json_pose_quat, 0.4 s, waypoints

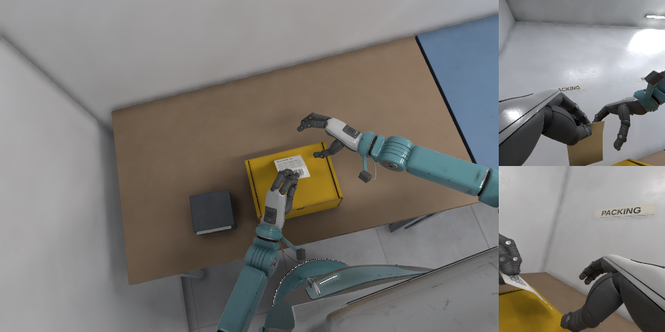R 488 -18 178, 20 70 -69, 80 29 53, 70, tips 15 4 124, 21 89 125, 4 89 125. L 391 51 200, 69 -64 -34, -50 -8 -86, 0, tips 15 -41 124, 21 -52 124, 4 -54 125. Base. Camera 131 133 1096, 34 2 -94, -22 -97 -10
{"right": {"position": [0.488, -0.018, 0.178], "rotation": [0.094, -0.454, -0.798, -0.384], "gripper": 0.070, "thumb": [0.015, 0.004, 0.124], "index": [0.021, 0.089, 0.125], "middle": [0.004, 0.089, 0.125]}, "left": {"position": [0.391, 0.051, 0.200], "rotation": [0.117, -0.470, 0.670, -0.563], "gripper": 0.000, "thumb": [0.015, -0.041, 0.124], "index": [0.021, -0.052, 0.124], "middle": [0.004, -0.054, 0.125]}, "base": [0.000, 0.000, 0.000]}

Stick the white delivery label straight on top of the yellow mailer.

{"right": {"position": [0.488, -0.019, 0.178], "rotation": [0.095, -0.453, -0.795, -0.392]}, "left": {"position": [0.390, 0.052, 0.186], "thumb": [0.016, -0.049, 0.121], "index": [0.020, -0.046, 0.122], "middle": [0.004, -0.053, 0.124]}, "base": [0.000, -0.001, 0.000]}
